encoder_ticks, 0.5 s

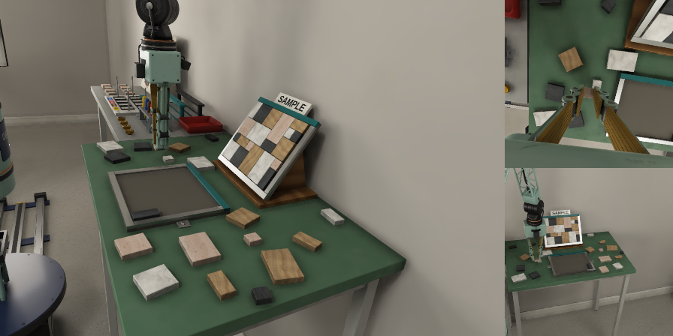R joints 34 36 124 1 20 -36, 545 -348 63, 0 0 -100, 2 -100 0, 24. Torso joints 164. Base. Camera 309 -1283 384, 46 80 -38, 88 -47 8
2437,2462,3459,2056,2272,1638,24,164,0,0,2048

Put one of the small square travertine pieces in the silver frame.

2547,2486,3374,2048,2333,1536,19,164,0,0,2048
